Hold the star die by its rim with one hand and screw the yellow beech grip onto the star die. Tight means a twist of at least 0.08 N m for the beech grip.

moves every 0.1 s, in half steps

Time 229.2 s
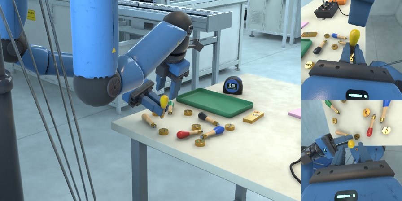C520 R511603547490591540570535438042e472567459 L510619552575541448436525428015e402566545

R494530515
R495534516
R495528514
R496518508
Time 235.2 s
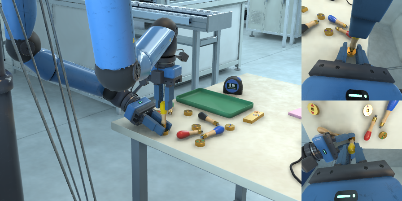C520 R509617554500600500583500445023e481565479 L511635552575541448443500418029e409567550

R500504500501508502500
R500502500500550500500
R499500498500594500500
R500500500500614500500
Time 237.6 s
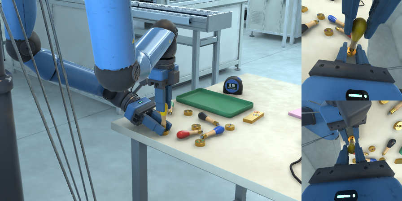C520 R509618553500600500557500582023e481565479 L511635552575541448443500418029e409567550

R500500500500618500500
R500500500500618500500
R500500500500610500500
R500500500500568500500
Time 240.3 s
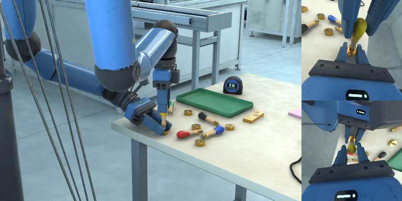C520 R509618553500600500511500599032e481565479 L511635552575541448443500418029e409567550

R500500500500382500500
R500500500500382500500
R500500500500382500500
R500500500500382500500
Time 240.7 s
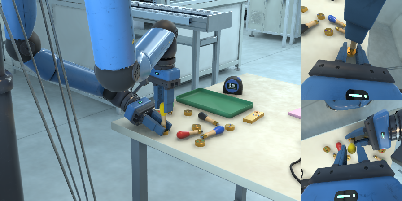C520 R509618553500600500429500570032e481565479 L511635552575541448443500418029e409567550

R500500500500382500500
R500500500500382500500
R500500500500382500500
R499498498500382500500
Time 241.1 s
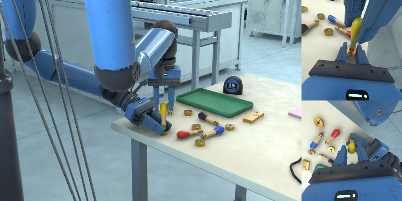C520 R509618553500600500400500499032e481565479 L511635552575541448443500418029e409567550

R500498500500382500500
R500500500500382500500
R500500500500382500500
R500500500500382500500
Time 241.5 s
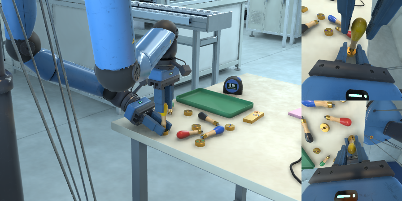C520 R509618553500600500447500415032e481565479 L511635552575541448443500418029e409567550

R500500500500382500500
R500500500500382500500
R500498500502382499500
R500498500502382499500
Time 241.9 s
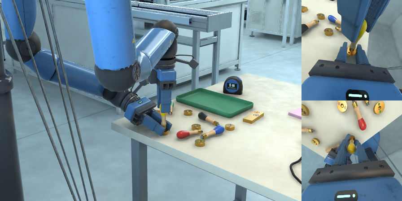C520 R509618553500600500534500406032e481565479 L511635552575541448443500418029e409567550

R499500498500382500500
R500500500500408500500
R500500500500456500500
hold
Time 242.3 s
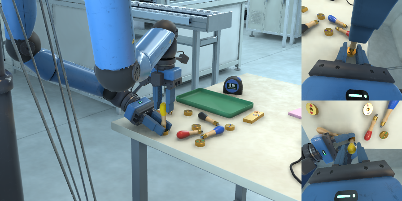C520 R509618553500600500583500444032e481565479 L511635552575541448443500418029e409567550

hold
R500500500500500500468
hold
hold
hold
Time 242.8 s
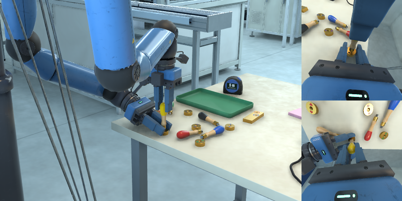C520 R509618553500600500583500445023e481565479 L511634552575541448443500418029e409567550

R500498500500508500500
R500500500500550500500
R500500500500596500500
R500500500500614500500
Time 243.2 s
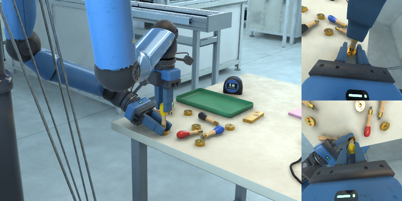C520 R509618553500600500557500418023e481565479 L511634552575541448443500418029e409567550

R500500500500618500500
R500500500500618500500
R500500500500618500500
R500500500500618500500
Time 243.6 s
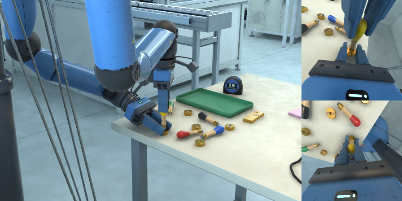C520 R509618553500600500483500401023e481565479 L511634552575541448443500418029e409567550

R500500500500618500500
R500500500500618500500
R500500500500618500500
R500500500499618498500
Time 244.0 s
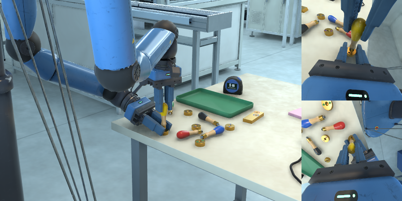C520 R509618553500600500413500451023e481565479 L511634552575540448443500418029e409567550

R500500500499620498500
R500500500500620500500
R500500500500618500500
R500500500500618500500
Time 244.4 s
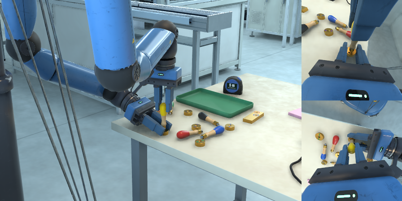C520 R509618553500600500412500548023e481565479 L511634552575540448443500418029e409567550

R500500500500618500500
R500500500500618500500
R499500498500618500500
R499500498500618500500
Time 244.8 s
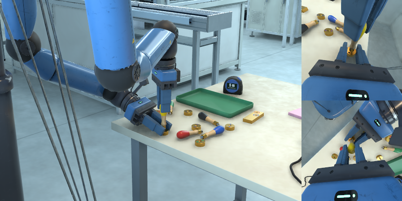C520 R509618553500600500483500599023e481565479 L511634552575540448443500418029e409567550

R500500500500618500500
R500500500500618500500
R500500500500618500500
R500500500500620500500
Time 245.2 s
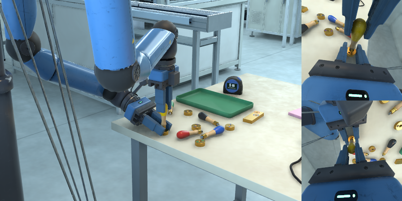C520 R509618553500600500566500575023e481565479 L511634552575540448443500418029e409567550

R500500500500620500500
R500500500500618500500
R500500500500608500500
R500500500500568500500
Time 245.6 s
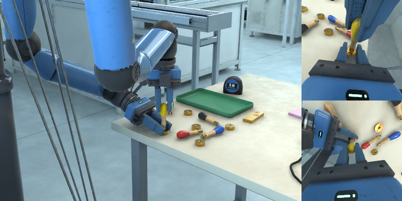C520 R509619553500600500600500507023e481565479 L511635552575541448443499418029e409567550

hold
R500500500500504500500
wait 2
R500500500500500500510
R500500500500500500509
hold
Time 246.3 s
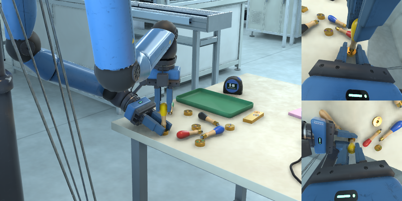C520 R509619553500600500599500487023e481565479 L511635552575541448443500418029e409567550

hold
hold
hold
R500498500500492500500
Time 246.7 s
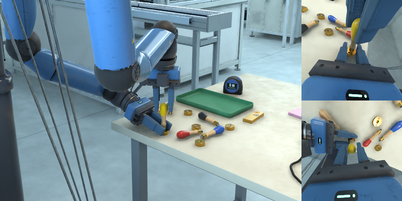C520 R509619553500600500599500487032e481565479 L511634552575540448443500418029e409567550

R500498500500450500500
R500498500500406500500
R500500500500386500500
R500500500500382500500
